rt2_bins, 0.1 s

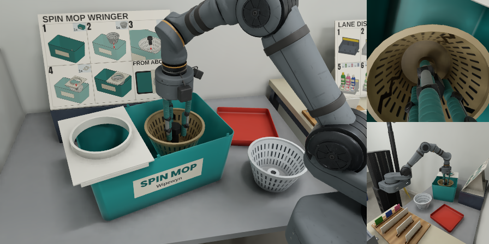R 488 370 152, 0 0 -100, 22 98 0, 38. Camera -190 466 691, 79 -14 -59, -16 -99 2

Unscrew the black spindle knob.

0 128 128 129 127 129 129 187
